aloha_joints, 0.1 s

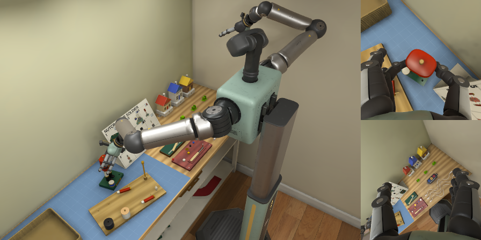R joints 48 124 -11 129 -71 20 -100, 400 -484 628, 63 -11 -77, -58 -73 -37, 126, tips 0 -75 145, 23 74 147, 0 74 147, -23 74 147. L joints 74 45 -98 79 -59 -45 -107, 665 425 175, 44 46 -77, 71 -70 -1, 49, tips 0 34 144, 23 -77 145, 0 -33 146, -23 -82 144. Torso joints 936. Base. Camera -372 1019 1366, 48 -60 -64, -80 -60 -4
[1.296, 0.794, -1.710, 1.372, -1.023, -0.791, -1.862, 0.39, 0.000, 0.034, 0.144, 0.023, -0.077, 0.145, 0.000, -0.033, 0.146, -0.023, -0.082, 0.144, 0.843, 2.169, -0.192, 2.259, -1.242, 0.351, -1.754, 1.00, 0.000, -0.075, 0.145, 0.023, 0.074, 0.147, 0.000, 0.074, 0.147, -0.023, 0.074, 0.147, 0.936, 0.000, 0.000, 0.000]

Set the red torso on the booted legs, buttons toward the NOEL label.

[1.287, 0.789, -1.717, 1.359, -1.006, -0.780, -1.874, 0.27, 0.000, 0.001, 0.133, 0.023, -0.077, 0.145, 0.000, 0.016, 0.123, -0.023, -0.082, 0.143, 0.832, 2.169, -0.182, 2.255, -1.241, 0.351, -1.751, 1.00, 0.000, -0.075, 0.145, 0.023, 0.074, 0.147, 0.000, 0.074, 0.147, -0.023, 0.074, 0.147, 0.935, 0.000, 0.000, 0.000]
